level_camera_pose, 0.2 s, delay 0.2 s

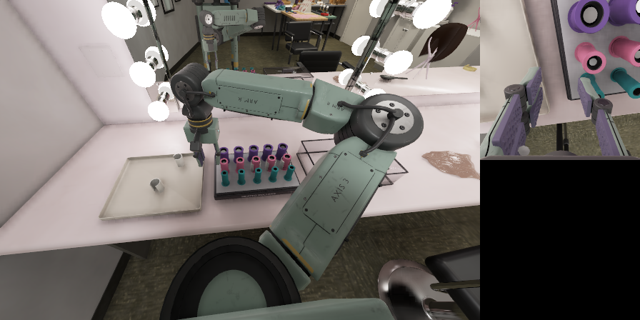R -103 399 354, 0 100 1, 100 0 -7, 43. Base. Head -6 49. Camera 534, 0 75 66, 100 0 0
R474600339500600501600500493043 B500500500 E500500

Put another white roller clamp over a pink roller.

R449604334500600500598500482043
